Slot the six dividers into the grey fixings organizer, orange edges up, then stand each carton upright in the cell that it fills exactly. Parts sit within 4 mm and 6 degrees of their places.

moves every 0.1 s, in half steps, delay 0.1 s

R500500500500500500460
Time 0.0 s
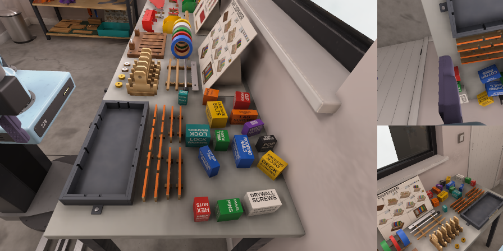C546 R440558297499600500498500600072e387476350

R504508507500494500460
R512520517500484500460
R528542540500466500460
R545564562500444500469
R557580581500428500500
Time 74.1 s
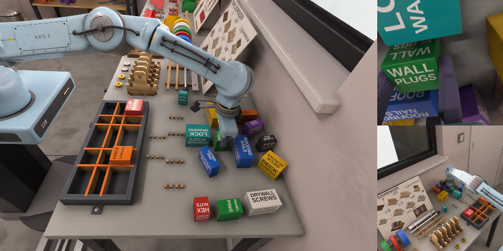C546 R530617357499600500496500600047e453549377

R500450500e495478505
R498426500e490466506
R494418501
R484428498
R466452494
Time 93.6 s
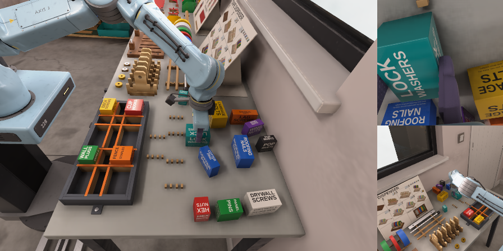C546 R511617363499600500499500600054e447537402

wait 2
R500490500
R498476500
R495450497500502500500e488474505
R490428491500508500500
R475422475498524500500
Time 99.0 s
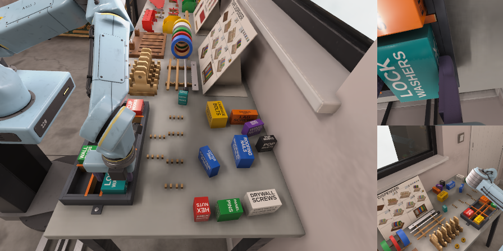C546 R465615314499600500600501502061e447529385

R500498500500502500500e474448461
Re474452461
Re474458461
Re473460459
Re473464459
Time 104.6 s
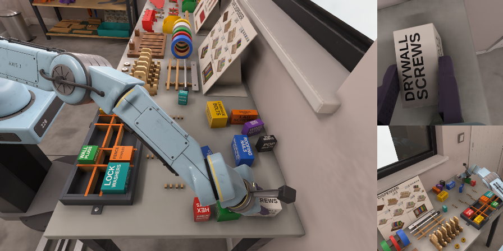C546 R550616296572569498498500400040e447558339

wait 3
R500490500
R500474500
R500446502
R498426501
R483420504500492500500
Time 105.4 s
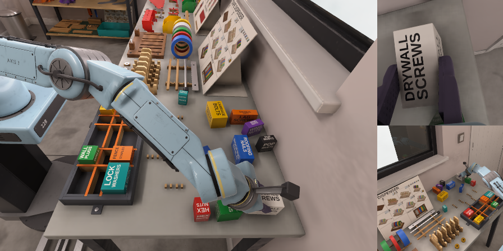C546 R550610296572569498498500400040e447554340

R466426506500484500500
R438446510500474500500
R414472516500464500500
R392488521502454500500
R377496526502446500500
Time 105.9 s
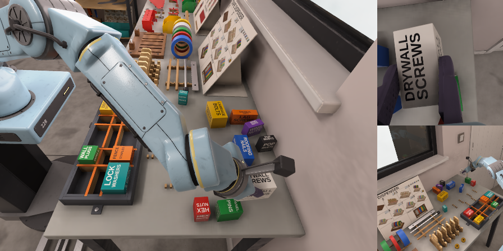C546 R537594298572569512517499401040e440531339

R372500527502444500500
R372500527502444500500
R371500524500444500500
R371502522500444500500
R371502522502444500500
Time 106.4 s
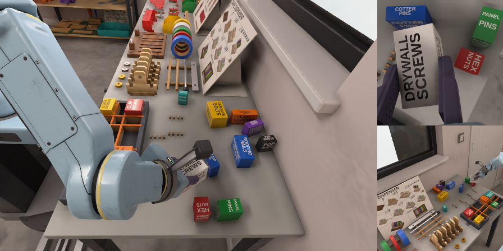C546 R502593304557569546563499422040e425513329

R369502524501444502500
R367500523501444502500
R367500522502444500500
R368500520502444500500
R374502519501446502500
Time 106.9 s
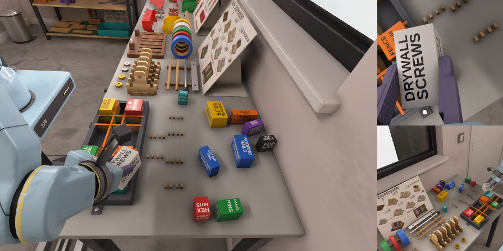C546 R466593310526568568593500464040e411505321

R393508517501454502500
R417514511502464500500
R449532506500478500500
R477550503500490502500
R494544501
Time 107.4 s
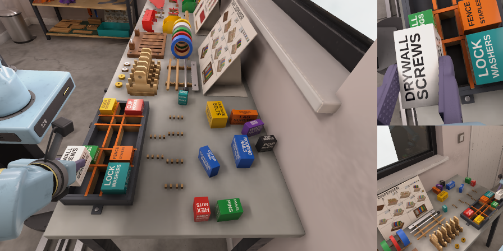C546 R441597313500568574600500500040e405503318

R498526500
R498512500
hold
hold
hold
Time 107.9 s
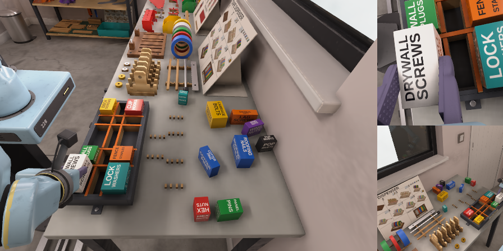C546 R440604313498568573600501501040e407507316

hold
hold
R500498502
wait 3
R500502500
R502506500
R501510502
R500510502
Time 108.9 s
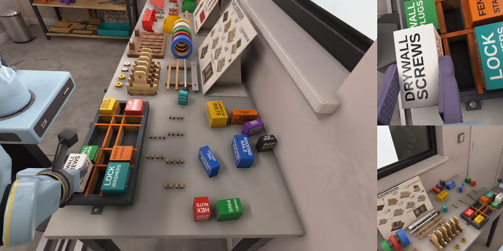C546 R440604314499568574600501501040e407507316

R500510500
R500510498
R500510500
R500510500
R500510500
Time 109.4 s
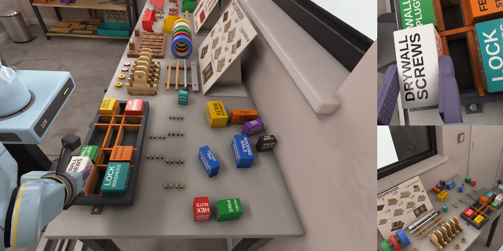C546 R440607314498568574600501501040e408509315

R500510500
R500510500
R500510500
R500508500
R500508500
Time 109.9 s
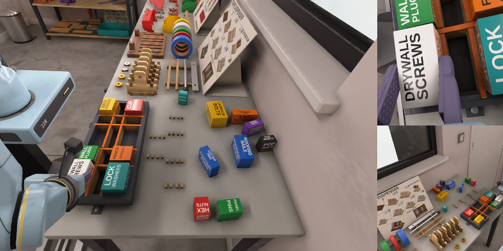C546 R440611314498568574600501501040e409511314

R500510500
R500510500
R500510500500498500510
R500506500500498500507
R500502500
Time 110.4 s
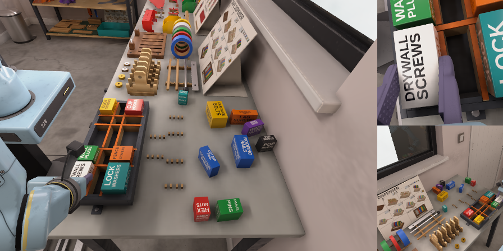C546 R440613314498568574600501502040e410513313

hold
hold
hold
R502482500
R506464499
R508460500498496500500
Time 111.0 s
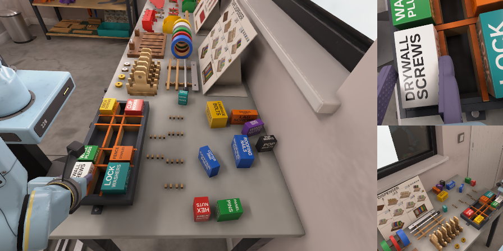C546 R441612314498568574600501502047e410512313

R517464498496490499506
R539468493486472499500
R565472487476452496500
R597484482467432490500
R619498477461418484500
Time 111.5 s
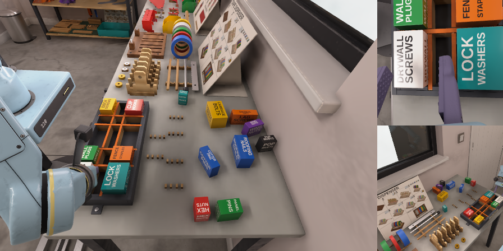C546 R449602312485575564597500523053e413508320

R631506478460410476500
R633506477464408469500
R634506475472412464500
R638506475476412461500
R629510478483418461500
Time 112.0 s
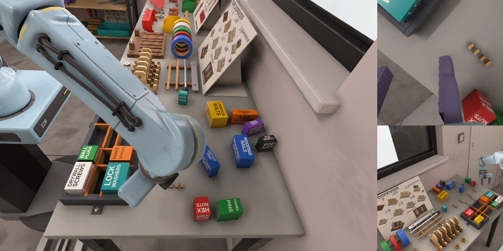C546 R484603306473595516549499587053e431521331

R613516482490428463500
R583524487496448472500
R553526492498468481500
R526516496498484489500
hold
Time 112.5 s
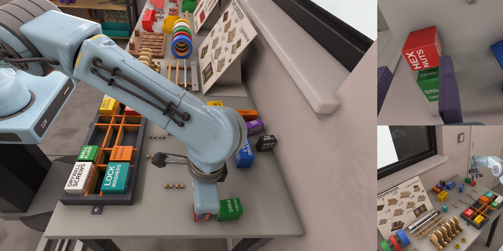C546 R510607303497600500493500600053e439535332

hold
hold
R502510500500500498500
R502520500
R500532500
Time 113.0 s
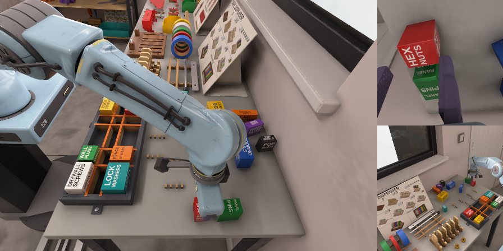C546 R511609303499600500491500600053e439536332

R500536498
R500532498
R501524496502502500473
R501512496
R500504498500500500500
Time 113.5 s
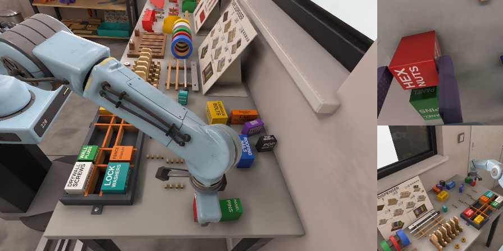C546 R512617302499600501492499600050e440540331

hold
hold
hold
R500498500
R500488500
R500474502
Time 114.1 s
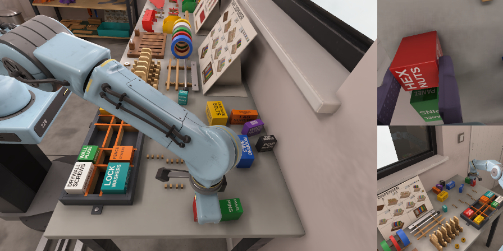C546 R512617302499600500491500600040e440541331

R492446506500504500500
R484422515500510500500
R466420531500522500500
R452434546500532500500
R439452557500540500500
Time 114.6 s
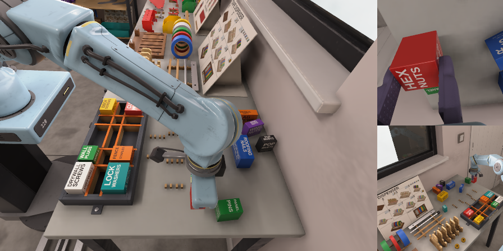C546 R508602306499600500500500600040e435526333

R431474566500544500500
R425488571500548502500
R420494577500554502500
R412498586502560500500
R406498591502562500500
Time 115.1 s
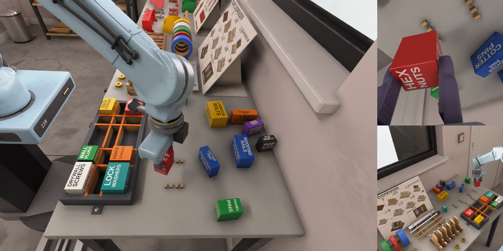C546 R488595323500600500543500590040e422500345

R402500592500564502500
R405500588500562502500
R407500587501560502500
R407500589501562502500
R408500591500562502500
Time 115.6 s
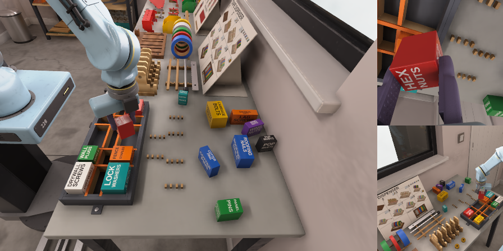C546 R461595347500600500587500550040e408484364

R414504582500556500500
R428514567500546500500
R455534543501530502500
R478550523501516502500
R491544510
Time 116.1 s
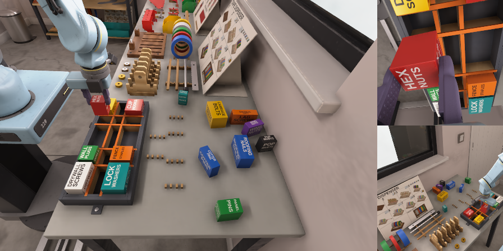C546 R440598366500600500600500505040e400477377

R497526503500502500500
hold
R500502498
hold
R500500500
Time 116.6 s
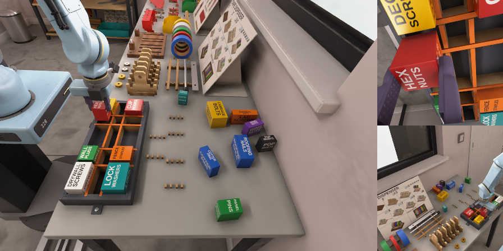C546 R439605367499600500600501502040e405480377

hold
R500504500
R502508499
R502512499
R500512500
R500510500
R500510500
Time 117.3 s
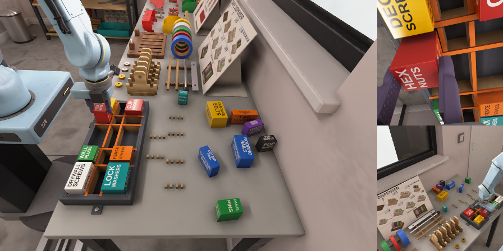C546 R439608367499600500600501502040e408482376

R500510500
R500510502
R500510500
R500510500
R500510500
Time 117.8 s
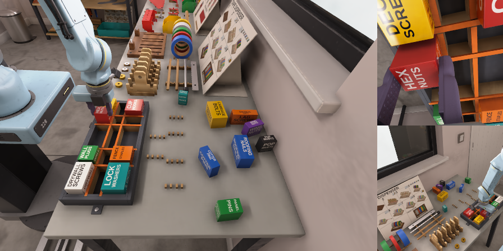C546 R439611367499600500600501502040e410484375

R500510500
R500510500
R500510500
R500510500
R500510500
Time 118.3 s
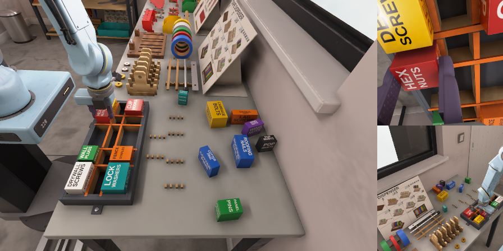C546 R439613367499600500600501502040e413486375

R500510500500500500510
R500506500500500500507
hold
R498500500
hold
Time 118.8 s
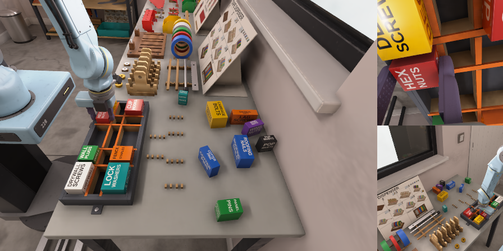C546 R439615367499600500600501502047e415487374

hold
R500496500
R504482501
R506466499e470480503
R507462498500496500500
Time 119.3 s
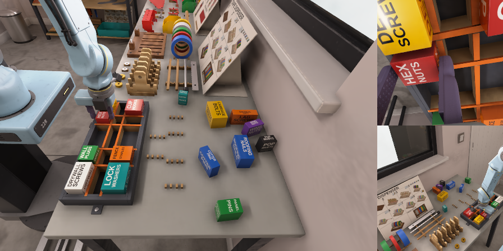C546 R439613367499600500600501502047e413486375

R510466492500488500520
R526466477500470500500
R544468461500448500500
R563480443500426500500
R576494432498412500500
